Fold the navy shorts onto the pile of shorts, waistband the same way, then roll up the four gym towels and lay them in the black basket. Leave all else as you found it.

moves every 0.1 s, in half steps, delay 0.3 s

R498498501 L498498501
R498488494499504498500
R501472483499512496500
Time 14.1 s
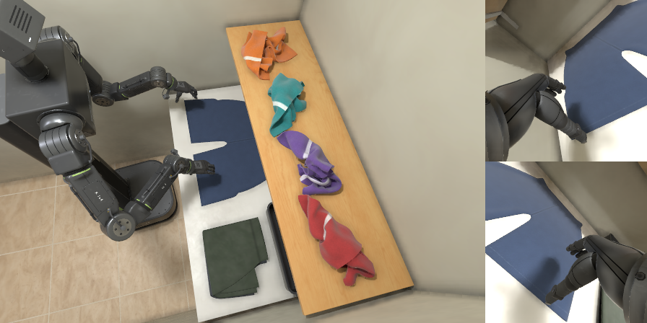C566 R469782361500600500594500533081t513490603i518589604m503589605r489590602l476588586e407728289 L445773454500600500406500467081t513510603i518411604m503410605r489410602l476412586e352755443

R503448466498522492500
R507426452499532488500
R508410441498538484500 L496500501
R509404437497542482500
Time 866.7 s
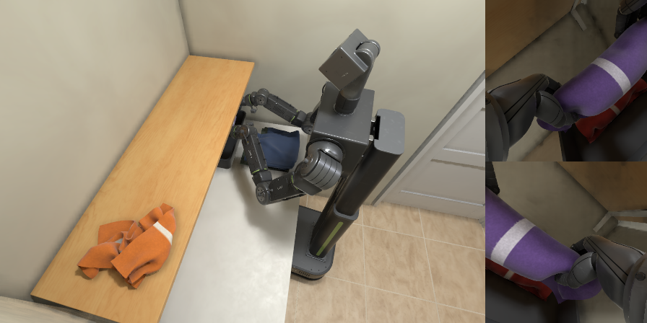C554 R478741509454589503415454526021t513521605i518555606m504554605r489549602l477550592e584737478 L467741468464589529580546461023t514481605i518445605m503446605r489447603l477451592e522731375

hold
hold
R503504497499500496500 L503506497499500496500
R501514499498500491500 L503514497496500493500
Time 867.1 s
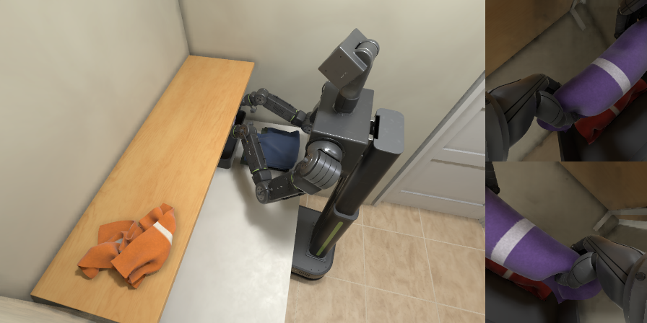C554 R477742511454589503415455526021t513521605i518555606m504554605r489549602l477550592e584736479 L466742469464589529580545460023t514481605i518445605m503446605r489447603l477451592e522730376

R503526500498498486500 L506526497494502487500
R504534499497498481500 L507534496489502483500
R507538499495496477500 L510540496490502480500
R509540498495498474500 L510540496488502478500
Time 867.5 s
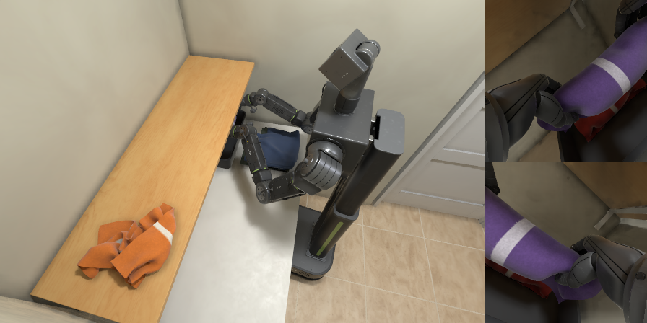C554 R478743510456590502414457526021t513521605i518555606m504554605r489549602l477550592e583736479 L467743469466590528581543460023t514481605i518445605m503446605r489447602l477451592e522730376

R509540498495498474500 L512542495488504475500
R509540498495498474500 L512540495488504475500e480488505
R510540496494498473500 L512542495488504475500e470482503
R513542496494496473500 L512542495487502477500e471482504
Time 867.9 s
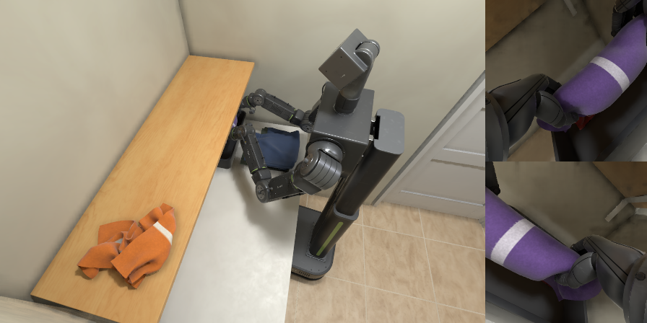C554 R479750510468595499409469526021t513521605i518555606m504554605r489549602l477550592e582735481 L468750469476595522584531457022t514481605i518445605m503446605r489447602l477451592e522730377

R512542495494498473500 L512542495486502475500e478484512
R510542496494498473500 L510542496486502475500e477482513
R507542496494498473500 L506542497488502475500e474478513
R503542497494498476500 L503542497488502478500e474478513
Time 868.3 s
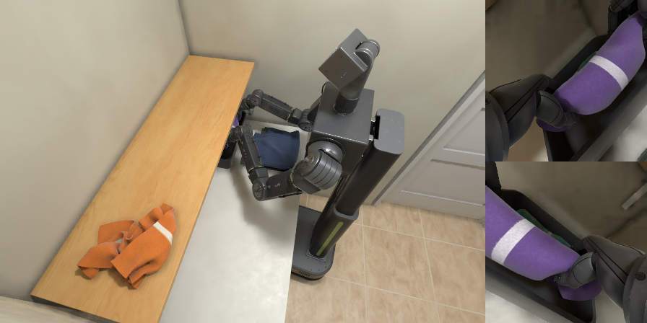C554 R481757510482598496405483525021t513521605i518555606m504554605r489549602l477550592e580734482 L470757468489598516587517453022t514481605i518446605m503446605r489447602l477451592e519728378

R499542499495498480500 L499544499491502481500e475478512
R496542498498498486500 L496544498494502487500e475480512
R492542500 L492542500e481482512
R487542501 L486540499e483482511
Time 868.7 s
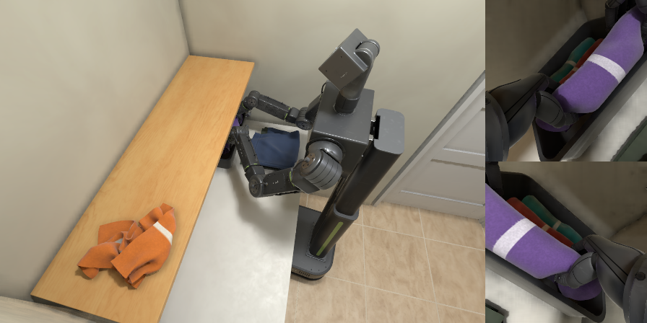C554 R482764510496600492403498525021t513521605i518555606m504554605r489549602l477550592e576733484 L472764468502600509588502452022t514481605i518446605m503446605r489447602l477451592e516725380

R481538503 L482538501e481480512
R479536503 L477534502501500501500e477476513
R474532505501500504500 L473532503503500503500e477474516
R470530506 L469530504e477472519
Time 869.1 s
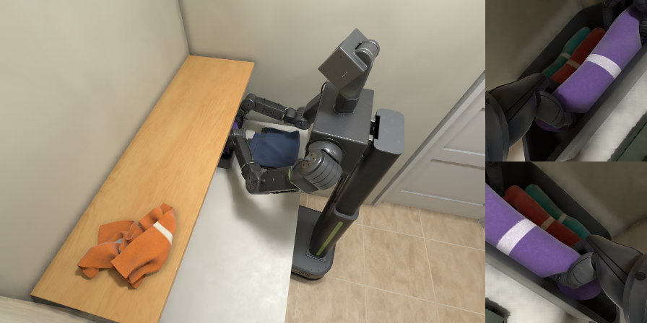C554 R480771510501600491403503524021t513521605i518555606m504554605r489549602l477550592e573732484 L470771468507600506587497451022t513480605i518446605m503446605r489447602l477451592e512722382

R467528506501502507500 L467528506503500506500e481472523
R466524507501502507500 L467524506503500506500e483470526
R467520506502502509500 L467520506504500507500e489472529
R470514506 L469514504e492474529
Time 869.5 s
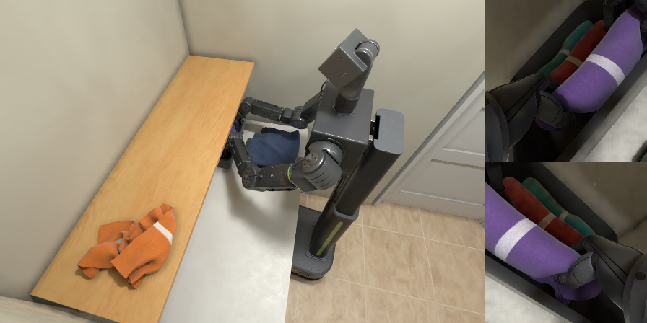C554 R476777511499600491403502524021t513521605i518555606m504554605r489549602l477550592e569731484 L465777469506600507587499451022t513480605i518446605m503446605r489447602l477451592e509718384

R476510503 L474510502504498504500e496478525
R480506502503500503500 L480506502e496482522
Re488490508
L494500497
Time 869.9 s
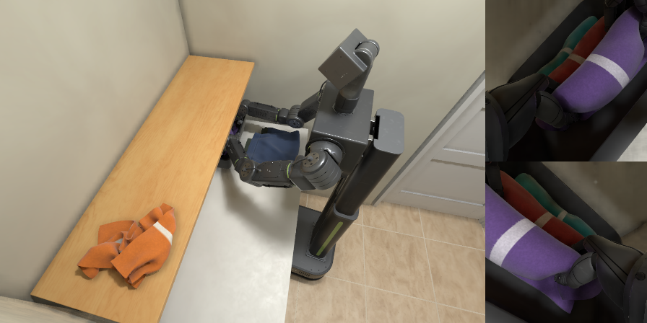C554 R470781513496600492403498524021t513521605i518555606m504554605r489549602l477550592e564729483 L460781471502600509587502451022t513480605i518446605m503446605r489448602l477451592e507714388

hold
hold
R501498499
hold
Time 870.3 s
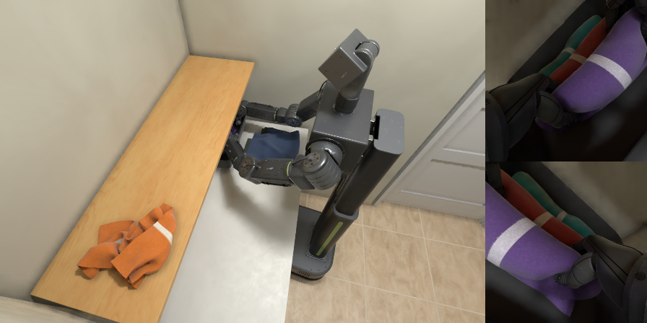C554 R468781513495600493403497524021t513521605i518555606m504554605r489549602l477550592e562727484 L458781471501600510588503452022t513480605i518446605m503446605r489448602l477451592e506712390

hold
hold
R502498496
hold
hold
R500498497
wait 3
R503498497t499500500i500501500m500502501r500503501l499503501 Lt499500501i500499501m500498501r500498501l500497500
R504498496t499487501i500514502m500516502r500516503l497517501 L503498497t499512501i500485502m500484502r500484503l499486501
R507496496t500474500i500527501m500527502r500528502l498531497 L506498497t499525500i500474501m500474502r500472502l499471498e494492500
R507494496t500472498i500529498m500530500r501531500l500530494 L510496496t500527498i500472499m500472500r501471499l499470496e490492498
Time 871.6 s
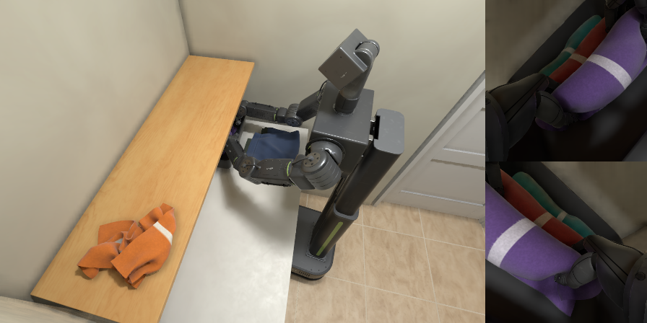C554 R468781513495600493403497524021t513521605i518555606m504554605r489549602l477550592e562727484 L458781471501600510588503452022t513480605i518446605m503446605r489448602l477451592e506712390

R509494498499500499500i500520496m500521498l501517495 L510494496499500499500t500519497i500480497m500479498r501480498l501479494e489490497
R510494496m500511498r500515497l502508496 L509494495i500489497m500488497r500488497l501488495e490490498
R510496496l501504498 L509494495e490492498
R507494496 L509494495e492492497
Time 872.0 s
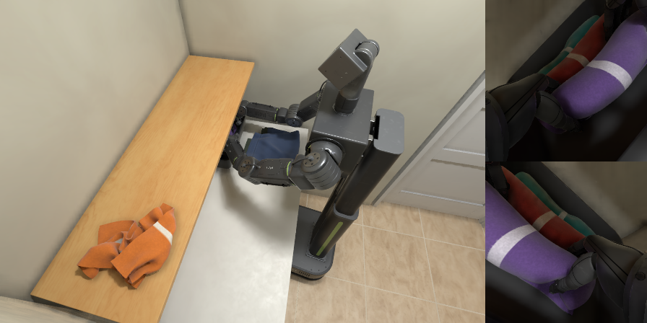C554 R469781513495600493403497524068t512499606i518580607m503579607r489575605l475578590e563728484 L458781471501600510588503452067t513502606i518421607m503422608r489422605l475424591e505712390

R507496496l500502499 Lm500499500
Rl500501499 L506496497r500499500
hold
hold
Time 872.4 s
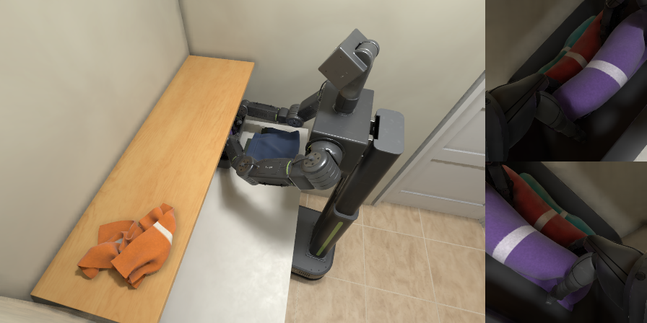C554 R470781512496600492403498524081t512490603i518589604m503589606r489589602l476587586e564728484 L460781471502600509588503452081t513510603i518412605m503411605r489411602l476413586e504710389

Rl500501500
L502498496
hold
hold
hold
